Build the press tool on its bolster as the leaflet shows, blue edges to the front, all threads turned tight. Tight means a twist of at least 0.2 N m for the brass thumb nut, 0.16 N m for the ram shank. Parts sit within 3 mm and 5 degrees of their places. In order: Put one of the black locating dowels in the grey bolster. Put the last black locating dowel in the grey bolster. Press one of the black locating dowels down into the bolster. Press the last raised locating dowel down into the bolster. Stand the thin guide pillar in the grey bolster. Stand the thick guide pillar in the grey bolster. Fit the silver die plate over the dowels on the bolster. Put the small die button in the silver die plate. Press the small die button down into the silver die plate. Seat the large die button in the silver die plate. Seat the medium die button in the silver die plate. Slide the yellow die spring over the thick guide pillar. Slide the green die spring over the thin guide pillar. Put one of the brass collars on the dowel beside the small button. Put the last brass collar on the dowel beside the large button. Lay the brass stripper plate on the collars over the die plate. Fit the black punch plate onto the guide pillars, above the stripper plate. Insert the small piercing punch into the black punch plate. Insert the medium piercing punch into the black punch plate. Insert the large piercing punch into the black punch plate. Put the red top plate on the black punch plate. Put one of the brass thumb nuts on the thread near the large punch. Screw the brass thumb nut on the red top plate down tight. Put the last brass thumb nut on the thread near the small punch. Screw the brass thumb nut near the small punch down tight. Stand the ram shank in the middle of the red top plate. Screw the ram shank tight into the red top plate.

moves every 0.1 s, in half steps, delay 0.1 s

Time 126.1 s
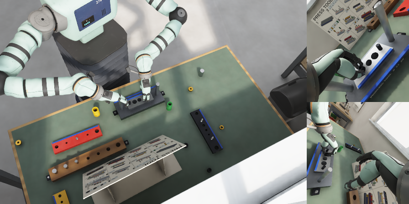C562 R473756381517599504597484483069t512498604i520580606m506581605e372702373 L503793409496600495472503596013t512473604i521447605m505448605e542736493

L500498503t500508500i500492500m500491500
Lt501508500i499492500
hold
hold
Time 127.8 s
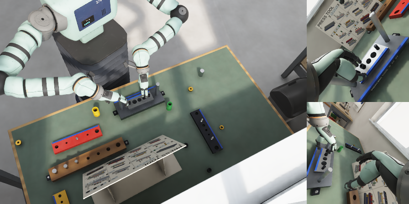C562 R473756382517599503597484483069t512498604i520580606m506581605e372702373 L501788414501600495475505597031t513482604i520439605m505439605e544734494

L500514503
L500516503m501499500
L499520504
L499520504503502500500
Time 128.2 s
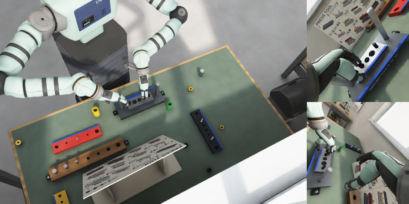C562 R473756382517599503597484483069t512498604i520580606m506581605e372702373 L501791413502600494475506597032t513482604i520438605m505438605e543736495

L499526504e496506496
L500532506504500501500e496510496
L500536506i500501500e493514499
L500538506m501500502e493516499
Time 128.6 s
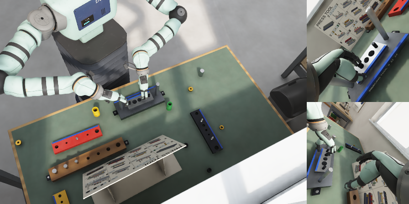C562 R473756382517599503597484483069t512498604i520580606m506581605e372702373 L501792413503600492475508597032t513483604i520438605m505438604e543736495

Li500501501m501500503
L501530508m501499504
R504498498 L504500498500500500500t500502501i500499502m501497505
Lt500502500
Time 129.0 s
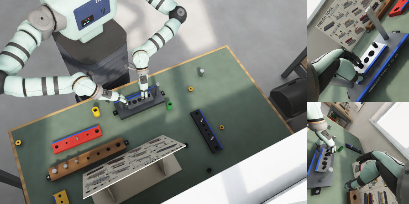C562 R473756382517599503597484483069t512498604i520580606m506581605e372702373 L501792413503600491475509596032t513483604i520438605m505438603e543737495

hold
Li500499500m500496502
Lm499496501
L497502503i500500499m499496501
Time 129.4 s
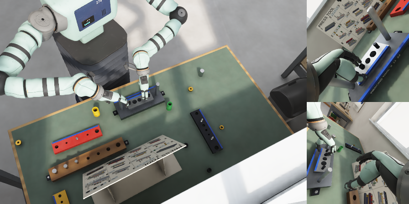C562 R473757381517599503597484483069t512498604i520580606m506581605e372702373 L502792412504599490475510596034t513484604i520437606m506438606e543737495

L499500501
L500498503
L500490503m500497500
L499478501m500501498
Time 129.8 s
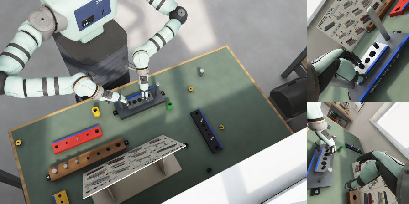C562 R473757381517599503597484483069t512498604i520580606m506581605e372702373 L502792413503600491475510596036t513484604i520437605m505435607e543737495

L497474503
L499476504m500502499
L500484503
hold
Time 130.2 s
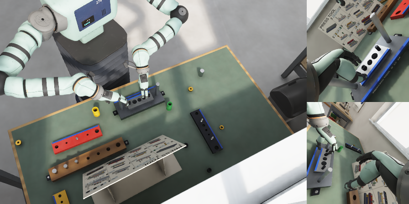C562 R473756381517599503597484483069t512498604i520580606m506581605e372702373 L501788413503600491475509596035t513484604i520437605m505436605e544735495

hold
hold
L500498503
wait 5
L493502507503500503500
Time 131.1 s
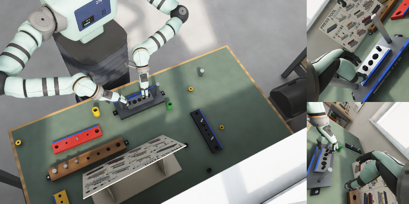C562 R473756381517599503597484483069t512498604i520580606m506581605e372702373 L502787412503600491475509596035t513484604i520437605m505437605e544734495

L488506511506500502500
L488506511506500502500
L491504508506500502500
L495500506
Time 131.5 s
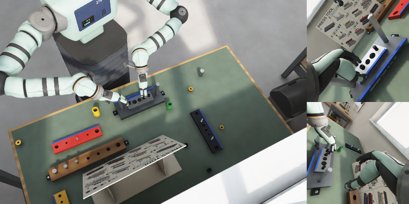C562 R473756381517599503597484483069t512498604i520580606m506581605e372702373 L500788414501600495475506597035t513484604i520437605m505437605e543735494

R500498503 L499500504
L499506504
L499514504
L500518503
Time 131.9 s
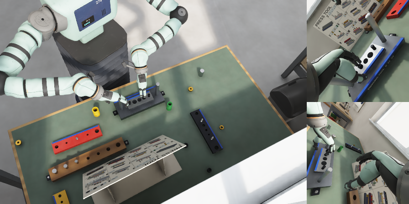C562 R473757381517599503597484483069t512498604i520580606m506581605e372702373 L499789414501600496475504597035t513484604i520437605m505437605e543735494

L500516503
L500522503
L500524503m500497502e496508499
L500524503
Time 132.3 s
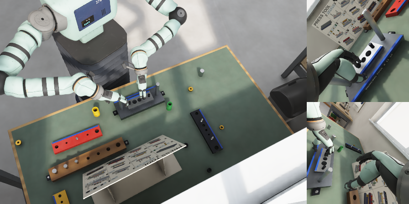C562 R473756382517599503597484483069t512498604i520580606m506581605e372702373 L499793414501600495475505597033t513484604i520437605m505441602e542738494

L499528504m501494505
L500526506m501492506
L499522507m501490508
L499514507m501489509
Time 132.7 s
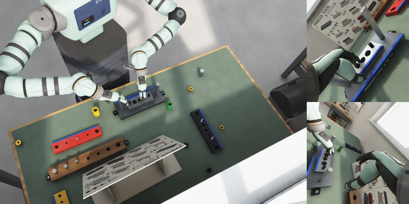C562 R473757382517599503597484483069t512498604i520580606m506581605e372702373 L499793414502600494475506597032t513484604i520437605m505442600e542738494

L499504507m501487509
L500490506m502486508
L500478503m502486507
L500476500m501488504
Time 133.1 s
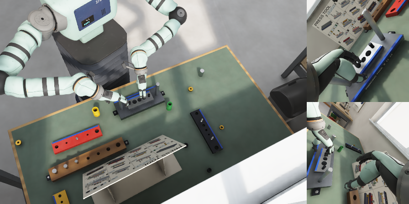C562 R473757382517599503597484483069t512498604i520580606m506581605e372702373 L499792415502600495475505597033t513484604i520437605m505440604e542737494

L500478500m500498500
Lm499507496
Lm499508496
L499496504
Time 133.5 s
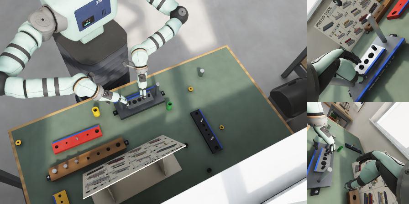C562 R473757381517599504597484483069t512498604i520580606m506581605e372702373 L499788414501600496475504597038t513484604i520437605m506431608e543734494

Lm500502499
hold
hold
hold
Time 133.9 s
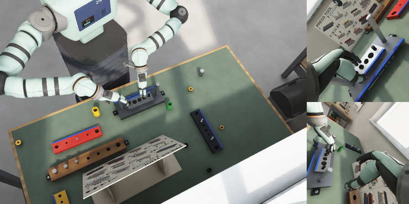C562 R473757381517599503597484483069t512498604i520580606m506581605e372702373 L499788415501600496475504597035t513485604i520437605m506436606e543734494

hold
hold
L510500501
L518504500
L521504500
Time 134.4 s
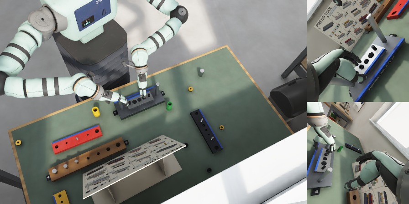C562 R473757381517599503597484483069t512498604i520580606m506581605e372702373 L500788414501600496475504597035t513485604i520437605m506436606e543734494

L518502500
hold
L500500503
L500506503
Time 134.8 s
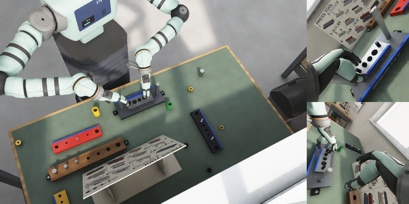C562 R473757381517599503597484483069t512498604i520580606m506581605e372702373 L503789414501600496475504597035t513485604i520437605m506436606e544734496

L500514503
L499516501
L499516501
L499520504e496506499
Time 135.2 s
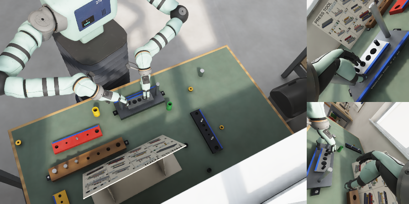C562 R473757382517599503597484483069t512498604i520580606m506581605e372702373 L503792414501600496475504597035t513485604i520437605m506436606e544736496

L500524506
L500524506
L500528506
Li500502502
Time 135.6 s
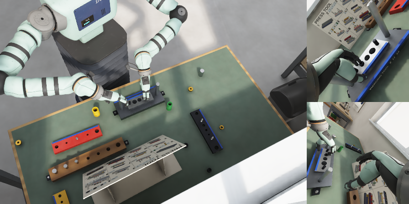C562 R473756382517599503597484483069t512498604i520580606m506581605e372702373 L503793413501600494475506597036t513485604i520435604m506436606e543737496

Li500503502
L502516507
L502506507i500503502
L503490505
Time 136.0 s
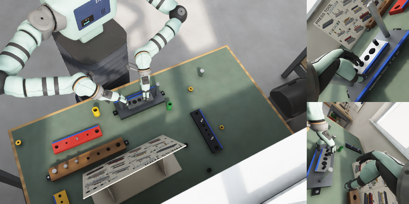C562 R473757382517599503597484483069t512498604i520580606m506581605e372702373 L503793414501600493475507597037t513485604i520435605m506436606e543737496

L502474504i499504501
L499470504i499504500
L499476504i500500499
L499486504
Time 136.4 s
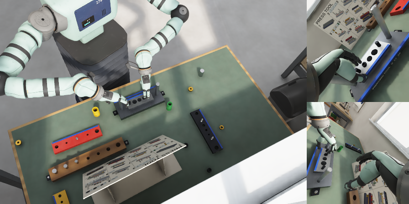C562 R474757381517599504597484483069t512498604i520580606m506581605e372702373 L503790414501600496475504597035t513485604i520439606m506436605e544734496

Li500498499
hold
Li500499500
hold
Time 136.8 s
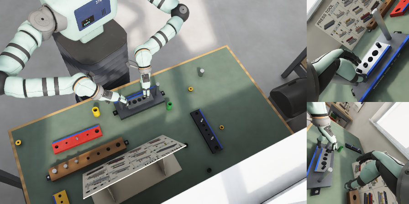C562 R473757382517599503597484483069t512498604i520580606m506581605e372702373 L503788414501600496475504597035t513485604i520438605m506436606e544733496

hold
hold
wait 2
L500502506
L499506510
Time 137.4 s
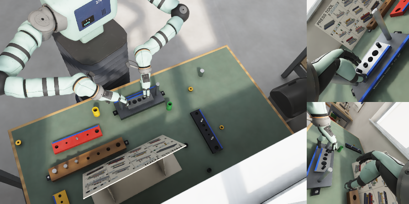C562 R473757382517599503597484483069t512498604i520580606m506581605e372702373 L503788414501600496475504597036t513485604i520437605m506436605e544733496

L499506510
L501504508
L499500507
L499500504
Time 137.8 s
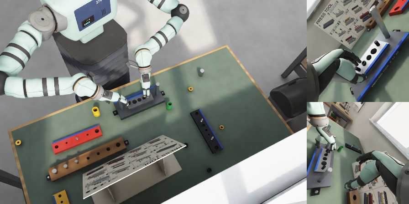C562 R473757381517599503597484483069t512498604i520580606m506581605e372702373 L503790415501600496475504597036t513485604i520437605m506436606e545734497

L500506503
L500512503
L500516503
L500516503
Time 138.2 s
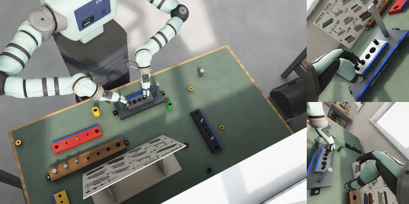C562 R473757381517599503597484483069t512498604i520580606m506581605e372702373 L503792416501600496475504597036t513485604i520437605m506436605e544735497

L499520504
L499526504
L499528504
L499530504i501499501
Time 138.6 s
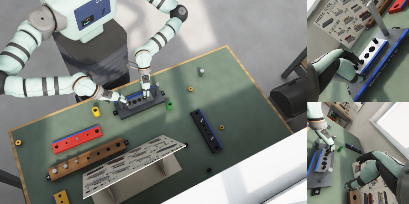C562 R473756382517599503597484483069t512498604i520580606m506581605e372702373 L503793415501600494475506597035t513485604i519438604m506436605e544737498

L499530504
Li502499502
L499516504i502498502e498496490
L499504504
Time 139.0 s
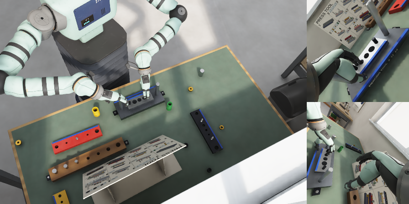C562 R473757382517599503597484483069t512498604i520580606m506581605e372702373 L503794415502600493475507597035t513485604i519438604m506437605e543738498

L499488504i502498502m499501500
L497472503
L499466501
L499474504i499501499
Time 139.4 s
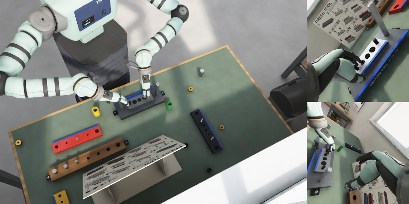C562 R474757381517599504597484483069t512498604i520580606m506581605e372702373 L503791415501600496475504597036t513485604i521436606m505436606e544735497

hold
Li499501499
hold
hold
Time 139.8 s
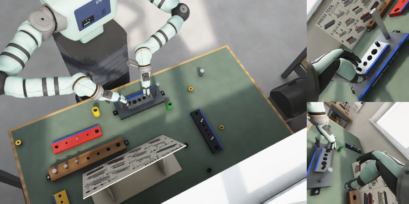C562 R473756382517599503597484483069t512498604i520580606m506581605e372702373 L503788416501600496475504597035t513485604i520437605m505437605e545733497

hold
hold
hold
hold
L489504498
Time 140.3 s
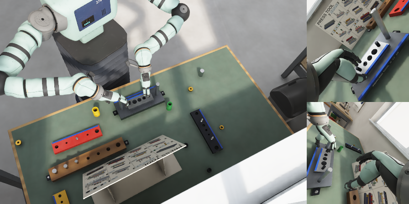C562 R473757382517599503597484483069t512498604i520580606m506581605e372702373 L503788416501600496475504597035t513485604i520437605m505437605e545733497

L477510493
L476510494
L479508497
L487504499
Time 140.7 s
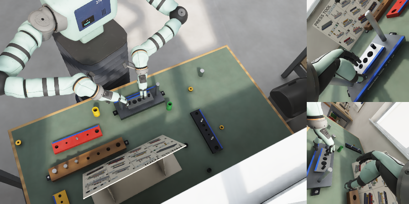C562 R473757381517599503597484483069t512498604i520580606m506581605e372702373 L499791414501600496475504597035t513485604i520437605m505437605e543736494

L496500502
L500506503
L500514503
L500518503
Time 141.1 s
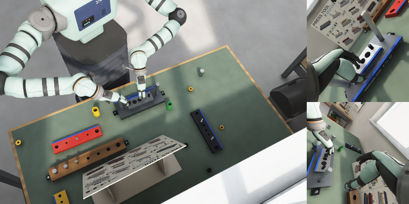C562 R473757381517599503597484483069t512498604i520580606m506581605e372702373 L498792414501600496475504597035t513485604i520437605m505437605e542737493

L500520503
L500524506m501499501
L502524504m501498502
Lm501497503
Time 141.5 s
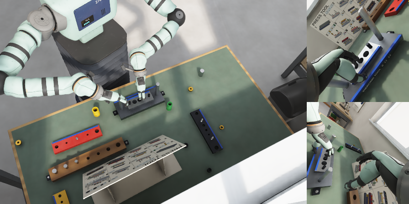C562 R473756382517598503597484483069t512498604i520580606m506581605e372702373 L498794413502600495475505597034t513485604i520437605m505439602e541739494

Lm500496505
L499510507m500495506
L499498507m500494507e503490497
L500482506e507482495
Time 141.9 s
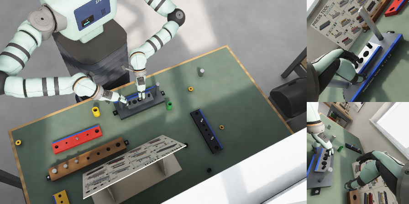C562 R473757382517599503597484483069t512498604i520580606m506581605e372702373 L498795413502600494475506597034t513485604i520437605m505439602e541739494

L502470504m500494504e508478497
L501468501m500499500
L499474501m500502498
Lm500503497
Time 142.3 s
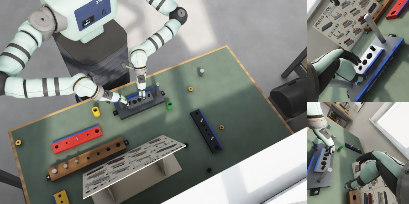C562 R473757381517599504597484483069t512498604i520580606m506581605e372702373 L498789414501600496475504597037t513485604i520437605m506434608e542735493

Lm500502498
hold
hold
L500496503
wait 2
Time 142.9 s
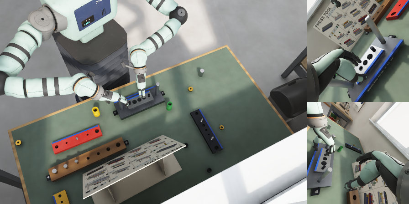C562 R473757381517599504597484483069t512498604i520580606m506581605e372702373 L498788414501600496475504597035t513485604i520437605m506437605e542734493

L500498503
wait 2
L514504505
L526510507
L527510505
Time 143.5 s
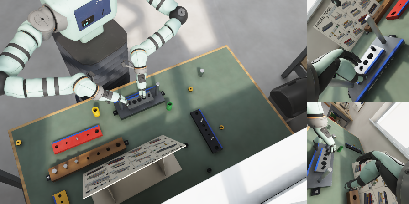C562 R473757381517599504597484483069t512498604i520580606m506581605e372702373 L499789414501600496475504597035t513485604i520437605m506437605e543734494

L524508506
hold
L503500503
L500506503
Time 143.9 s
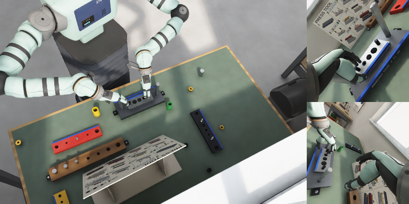C562 R473757382517599503597484483069t512498604i520580606m506581605e372702373 L504791415501600496475504597035t513485604i520437605m506437605e544735496

L499514501
L499518501
L499518504
L499522504
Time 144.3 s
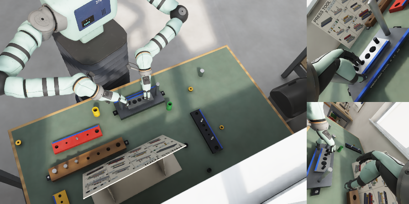C562 R473757381517599503597484483069t512498604i520580606m506581605e372702373 L504794414501600496475504597035t513485604i520438605m506437605e544736497

L499526504
L499526504
L499524504
L499514504i501499502m500500502
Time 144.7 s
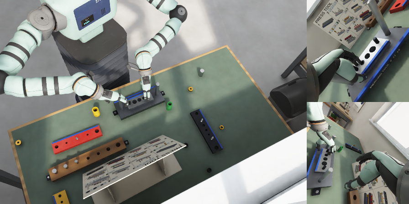C562 R473756382517599503597484483069t512498604i520580606m506581605e372702373 L504794414502600493475507597035t513485604i520437604m505437604e543737497

L500504506
L499486504
L499470504
L499466504e508474491
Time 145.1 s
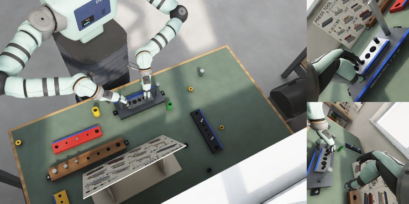C562 R473757381517599504597484483069t512498604i520580606m506581605e372702373 L504794414501600495475505597035t513485604i520437606m506437606e544737497

L499476504i500500499m500500499
hold
hold
hold
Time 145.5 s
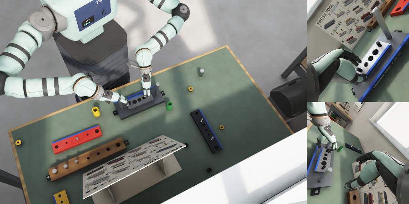C562 R473757382517599503597484483069t512498604i520580606m506581605e372702373 L504788415501600496475504597035t513485604i520437606m505437605e545733496

hold
L500486503
L500474503
L499474501
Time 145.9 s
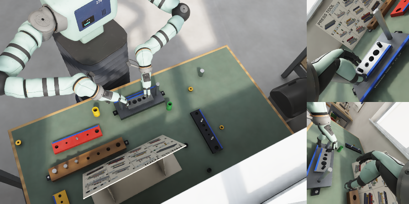C562 R473757381517599504597484483069t512498604i520580606m506581605e372702373 L504787415501600496475504597036t513485604i521436605m505437605e545732496

L497478503
L500486503
hold
hold
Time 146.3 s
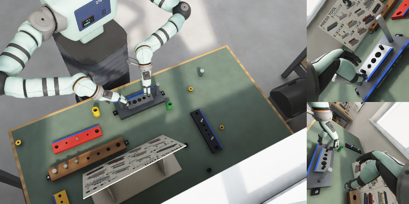C562 R473757381517599503597484483069t512498604i520580606m506581605e372702373 L504783415501600496475504597036t513485604i521436605m505437605e546730496

hold
B503502496
B512508483
B524515465
B534520450
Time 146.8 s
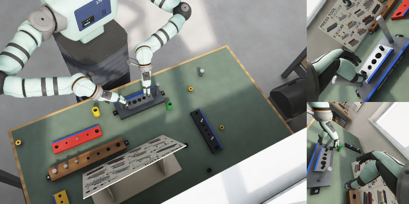C562 R472756380517598503597484480069t512498604i520580606m506581605e372702373 L504783413501600496477504597036t513485604i521436605m505437605e549730493

B540524442
B542525439
B540524443
B533520453
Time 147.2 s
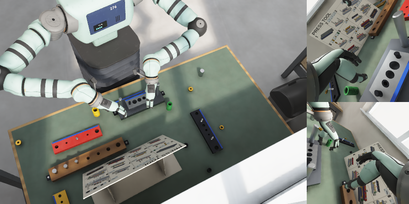C562 R473757368517599500592484464069t512498604i520580606m506581605e371702379 L510784395500600496494504600036t513485604i521436605m505437605e565730467

B522513468
B509505485
hold
hold
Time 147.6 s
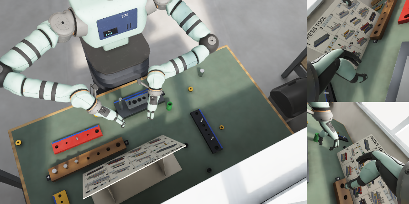C562 R472757360517599499588485455069t512498604i520580606m506581605e370702383 L511784383499600496504504600036t513485604i521436605m505437605e573730449

hold
hold
hold
hold
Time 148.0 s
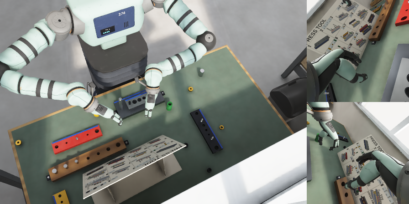C562 R469756362517598498588484455069t512498604i520580606m506581605e370702382 L508783384500600496505504600036t513485604i521436605m505437605e573730449

hold
hold
hold
L516498500500496500500t500501500m500499500
